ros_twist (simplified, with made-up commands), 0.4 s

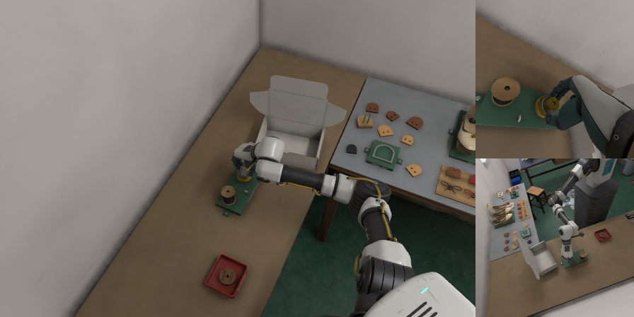R 461 -592 886, -1 -1 -100, 89 -46 0, 38, tips 15 20 124, 24 73 126, 6 73 125, -10 40 66, -21 39 59. Base. Camera 204 145 2051, 21 -54 -82, -95 -30 -4

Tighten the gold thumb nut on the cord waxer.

twist: {linear: {x: 0.001, y: 0.000, z: 0.001}, angular: {x: 0.01, y: 0.00, z: 1.28}}
gripper: {position: 0.038}
thumb: {thumb_x: 0.000, thumb_y: 0.000, thumb_z: 0.000}
index: {index_x: 0.000, index_y: 0.000, index_z: 0.000}
middle: {middle_x: 0.000, middle_y: 0.000, middle_z: 0.000}
ring: {ring_x: 0.000, ring_y: 0.000, ring_z: 0.000}
little: {little_x: 0.000, little_y: 0.000, little_z: 0.000}
cmd_vel: {linear: {x: 0.000, y: 0.000}, angular: {z: 0.000}}
